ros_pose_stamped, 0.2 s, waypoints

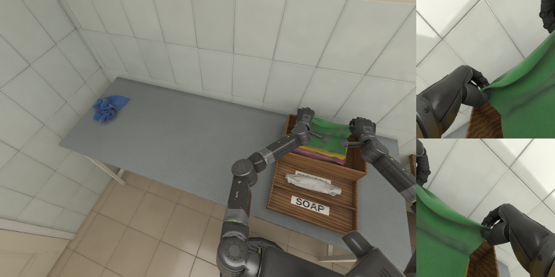R 772 -163 164, 58 4 -82, 81 9 58, 3, tips 16 42 122, 21 60 125, 4 59 125, -12 55 122, -28 56 109. L 780 46 143, 57 -4 -82, -81 8 -57, 6, tips 16 -42 121, 21 -63 125, 4 -63 125, -12 -58 121, -28 -60 109. Base. Camera 8 235 1010, 48 25 -84, 36 -93 -7
right_pose: {position: {x: 0.7724, y: -0.1634, z: 0.1635}, orientation: {x: 0.636, y: 0.709, z: 0.219, w: 0.211}}
right_gripper: {position: 0.0027}
right_thumb: {thumb_x: 0.0160, thumb_y: 0.0420, thumb_z: 0.1220}
right_index: {index_x: 0.0207, index_y: 0.0604, index_z: 0.1252}
right_middle: {middle_x: 0.0045, middle_y: 0.0589, middle_z: 0.1251}
right_ring: {ring_x: -0.0122, ring_y: 0.0547, ring_z: 0.1216}
right_little: {little_x: -0.0276, little_y: 0.0562, little_z: 0.1092}
left_pose: {position: {x: 0.7805, y: 0.0457, z: 0.1431}, orientation: {x: -0.642, y: 0.705, z: -0.217, w: 0.209}}
left_gripper: {position: 0.0059}
left_thumb: {thumb_x: 0.0164, thumb_y: -0.0420, thumb_z: 0.1212}
left_index: {index_x: 0.0209, index_y: -0.0625, index_z: 0.1252}
left_middle: {middle_x: 0.0039, middle_y: -0.0632, middle_z: 0.1250}
left_ring: {ring_x: -0.0124, ring_y: -0.0579, ring_z: 0.1212}
left_little: {little_x: -0.0279, little_y: -0.0599, little_z: 0.1093}
base: {forward: 0.0000, left: 0.0000, turn_left: 0.000}

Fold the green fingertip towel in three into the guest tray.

right_pose: {position: {x: 0.7620, y: -0.1629, z: 0.1549}, orientation: {x: 0.639, y: 0.712, z: 0.210, w: 0.202}}
right_gripper: {position: 0.0000}
right_thumb: {thumb_x: 0.0172, thumb_y: 0.0514, thumb_z: 0.1184}
right_index: {index_x: 0.0204, index_y: 0.0511, index_z: 0.1220}
right_middle: {middle_x: 0.0046, middle_y: 0.0553, middle_z: 0.1236}
right_ring: {ring_x: -0.0122, ring_y: 0.0554, ring_z: 0.1216}
right_little: {little_x: -0.0276, little_y: 0.0561, little_z: 0.1092}
left_pose: {position: {x: 0.7703, y: 0.0462, z: 0.1357}, orientation: {x: -0.644, y: 0.707, z: -0.211, w: 0.203}}
left_gripper: {position: 0.0000}
left_thumb: {thumb_x: 0.0164, thumb_y: -0.0488, thumb_z: 0.1185}
left_index: {index_x: 0.0204, index_y: -0.0540, index_z: 0.1225}
left_middle: {middle_x: 0.0041, middle_y: -0.0595, middle_z: 0.1238}
left_ring: {ring_x: -0.0125, ring_y: -0.0583, ring_z: 0.1212}
left_little: {little_x: -0.0279, little_y: -0.0603, little_z: 0.1093}
base: {forward: 0.0000, left: 0.0002, turn_left: 0.000}
